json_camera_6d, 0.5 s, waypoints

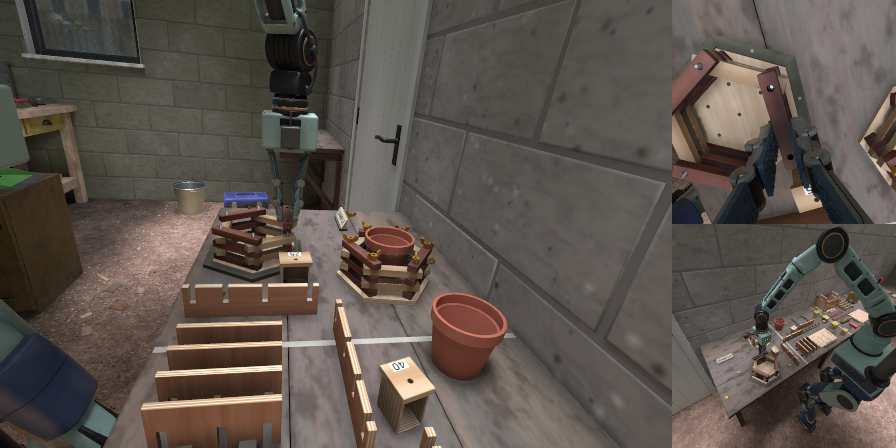R -95 -27 648, -8 92 38, 99 2 17, 16. Base. Camera 334, 8 -92 -38
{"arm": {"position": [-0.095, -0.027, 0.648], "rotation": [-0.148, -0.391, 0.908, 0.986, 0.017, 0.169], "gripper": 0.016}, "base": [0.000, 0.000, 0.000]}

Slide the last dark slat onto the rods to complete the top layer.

{"arm": {"position": [-0.096, -0.015, 0.653], "rotation": [-0.149, -0.392, 0.908, 0.986, 0.017, 0.169], "gripper": 0.009}, "base": [0.000, 0.000, 0.000]}
